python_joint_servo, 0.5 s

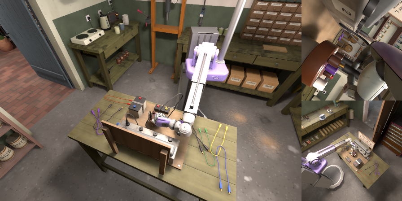R joints 16 77 208 -77 -101 21, 559 -355 990, -91 -37 -19, 39 -92 -4, 0, tips 17 34 104, 19 59 104, 7 32 69, -8 29 64, -17 31 56. Torso joints 706. Base. Camera 1155 -319 1762, -69 -9 -72, -11 99 -2
arm.servo_j([0.272, 1.339, 0.208, -1.336, -1.771, 0.362])
arm.gripper.move(0.000)
arm.move_thumb(0.017, 0.034, 0.104)
arm.move_index(0.019, 0.059, 0.104)
arm.move_middle(0.007, 0.032, 0.069)
arm.move_ring(-0.008, 0.029, 0.064)
arm.move_little(-0.017, 0.031, 0.056)
torso.move(0.706)
base.move(0.000, 0.000, 0.000)

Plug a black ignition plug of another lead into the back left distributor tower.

arm.servo_j([0.272, 1.320, 0.210, -1.331, -1.766, 0.380])
arm.move_thumb(0.018, 0.044, 0.097)
arm.move_index(0.022, 0.044, 0.093)
arm.move_middle(0.007, 0.032, 0.070)
arm.move_ring(-0.008, 0.029, 0.063)
arm.move_little(-0.017, 0.031, 0.058)
